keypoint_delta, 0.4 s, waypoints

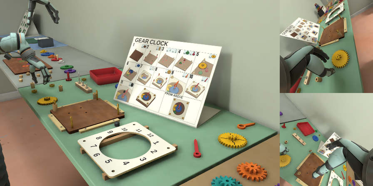R -367 102 1044, 0 100 0, 83 0 56, 81, tips 13 -10 103, 18 89 104, 3 90 105. L -457 376 1160, 0 100 -3, -96 1 28, 32, tips 13 -17 104, 17 -62 106, 3 -62 106. Base. Camera 461, -1 36 93, 100 2 0

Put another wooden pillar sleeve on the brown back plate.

R500500500500500500500500500 L414517628496500507506501508t500501500i500500500m500500500 B500500500
